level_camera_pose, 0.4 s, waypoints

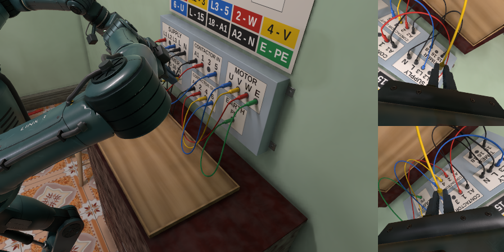R -32 362 682, 51 71 50, -31 -39 87, 11. L -175 362 904, 66 71 24, -66 40 64, 11. Base. Camera 1465, 3 62 79, 100 -5 0
R492590420551571550469461587011 L456591476566571524434540564011 B500500500

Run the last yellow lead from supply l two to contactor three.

R504592430540566564452456576000 L470591483574566509451545575000
